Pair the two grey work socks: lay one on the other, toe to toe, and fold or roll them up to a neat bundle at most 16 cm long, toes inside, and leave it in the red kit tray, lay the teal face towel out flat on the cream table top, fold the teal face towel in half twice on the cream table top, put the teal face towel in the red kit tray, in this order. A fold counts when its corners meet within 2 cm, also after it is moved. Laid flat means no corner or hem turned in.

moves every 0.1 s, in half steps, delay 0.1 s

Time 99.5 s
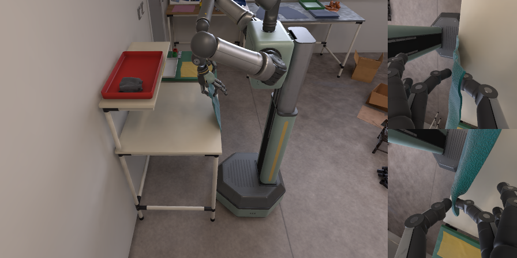C542 R518706599528596497407526474000t500490644i523578645m500508646r477578645e523603662 L516706544528596499404528504000t500509646i523422645m500491647r477423645e505603479

R418564501506528518500e465558491 L418566503502500520500
R420564501506528518500e469554491 L418564503502500518500
R418564499506528520500e469562491 L418564503500500518500
R416566500506526520500e468564485 L418566501500500520500
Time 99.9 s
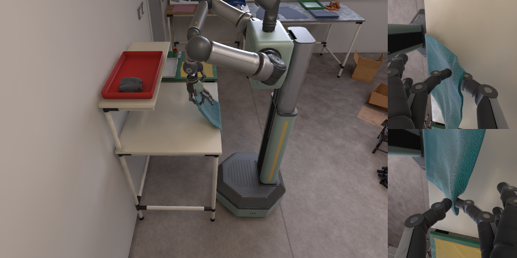C542 R499721600515599497401515495000t500490644i523578645m500508646r477578645e516616660 L497721545516599499401516504000t500509646i523422645m500491647r477423645e501610485

R418564501504526520500 L418564503502500520500
R418562499504524520500e476560484 L418562503502500520500
R420556499504520518500e478560484 L420556503502500518500
R424548501502512518500 L424546503502500518500
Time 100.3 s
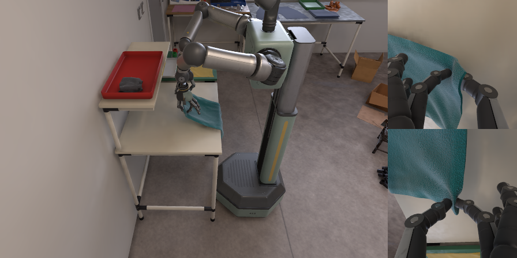C542 R480735600502600499401502514000t500491644i523578645m500508646r477578645e511629656 L478735546502600500400502504000t500509646i523422645m500491647r477423645e498619490

R426540501502506520500e486546483 L428540505502500520500e489548509
R430536500500504520500e489546485 L432536502502500518500
R438532498500502518500e493550493 L438532502501500516500e493542509
R444528499500500518500e495546492 L442528503501500516500e494546503
